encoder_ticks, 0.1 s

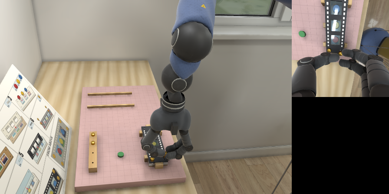R joints 114 11 -118 112 -61 14 -6, 648 71 929, 0 0 -100, -97 -24 0, 1, tips 0 -14 159, 15 13 161, -15 7 158. Torso joints 661. Camera 691 642 1502, 4 -84 -55, -99 -9 6
3348,2176,711,3317,1357,2205,1983,1,0,-14,159,15,13,161,-15,7,158,661

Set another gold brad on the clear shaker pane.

3344,2175,709,3317,1358,2200,1983,0,0,-9,156,15,5,156,-15,7,158,661
